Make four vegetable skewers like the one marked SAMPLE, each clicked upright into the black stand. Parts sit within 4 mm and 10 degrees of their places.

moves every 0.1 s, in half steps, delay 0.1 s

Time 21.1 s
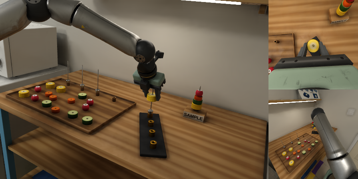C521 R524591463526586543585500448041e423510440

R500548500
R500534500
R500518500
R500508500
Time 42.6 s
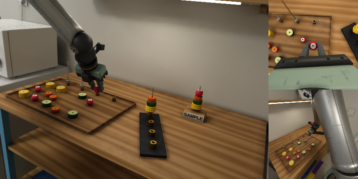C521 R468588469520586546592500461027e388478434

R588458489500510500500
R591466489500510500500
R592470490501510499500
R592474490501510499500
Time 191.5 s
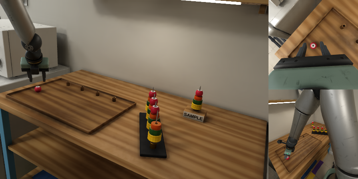C521 R390599510486587548596500527047e382474431

hold
R500502500
hold
hold
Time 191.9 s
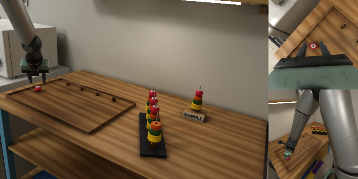C521 R390600510486587548596500527047e384475432

hold
R499518499
R497538500
R500542500
R500536500
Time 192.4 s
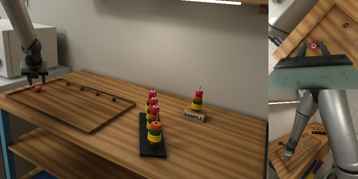C521 R390604510486587548596500527047e388477433

R500524500
R500514500501500501460
R500506500501500501460
R501504499500500500467
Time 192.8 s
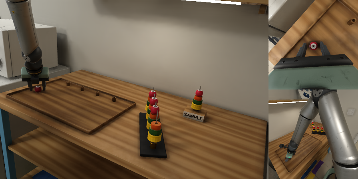C521 R390610510486587548596500527033e399483433

hold
hold
R500488500
R503470497
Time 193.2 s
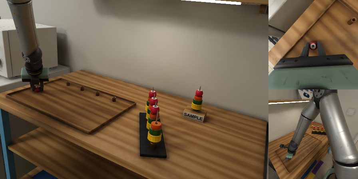C521 R390610510486586548596500527027e400483432

R513452490
R531442477
R551446460500504500500
R571456446500510500500
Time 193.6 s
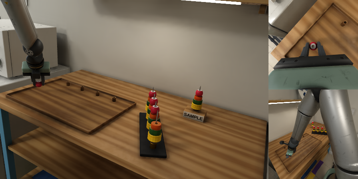C521 R392602508486586548596500527027e386475431

R581470439500516500500
R582478438500518500500
R585480438500520500500
R586480437500522500500
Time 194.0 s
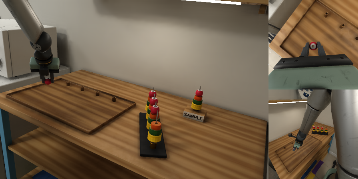C521 R408593496490586550598500519027e382470421

R585480438499522499500
R585482438499524499500
R585482438500526500500
R586482437500526500500
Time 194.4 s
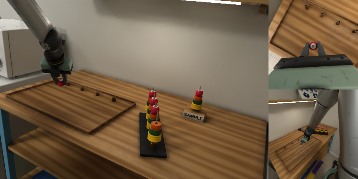C521 R429588481500587550600500499027e382469416

R585480438500526500500
R584482436500526500500
R584480436500526500500
R586480437499526499500
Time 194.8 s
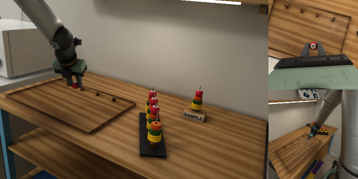C521 R448584466510586549598500479027e384469412

R585482438499526499500
R585482438500526500500
R585482435500526500500
R585480435500526500500
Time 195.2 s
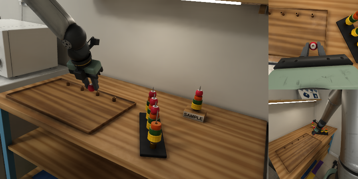C521 R467580452520587546592500461027e388471410

R585480438500524500500
R586480437499522499500
R584484436499520499500
R585486435500520500500
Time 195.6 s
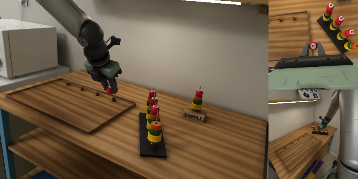C521 R484576440527587542584501446027e395474410

R586488437500520500500e547526487
R586488437501516499500e550530485
R585492435500510497500e557536486
R584496439
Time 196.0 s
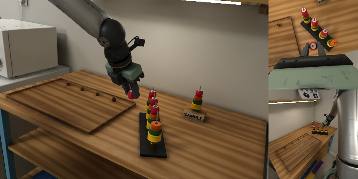C521 R505572424533587537574501433027e406480408

R571500446
R554502458
R534502475
R518502487
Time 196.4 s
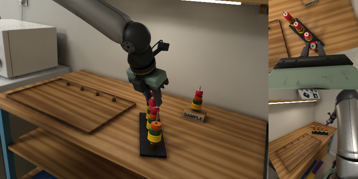C521 R521572412534587537573500432027e417489404

R508500494
hold
R500500500
hold
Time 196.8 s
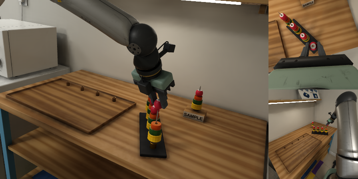C521 R523572410534587537573500432027e419491404

hold
R501506501
R501512501
R501520501
R500528500
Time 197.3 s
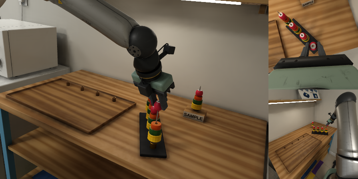C521 R523574410534587537573500432027e420491404

R500538500
R500542500
R500538500
R500532500
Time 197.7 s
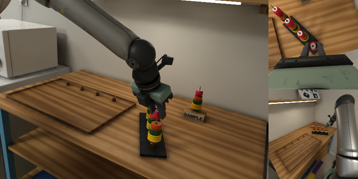C521 R523581410534587537573500432027e422493403

R500522500
R500510500
hold
hold
R500502500501500501518
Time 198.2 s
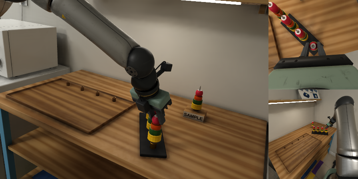C521 R523586410534586537573500432027e424495403

hold
hold
hold
R499490499
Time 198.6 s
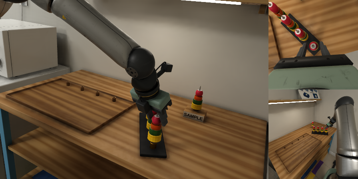C521 R523586410534586537573501432045e424495403

R494474494
R490458490
R489448486
R487446484
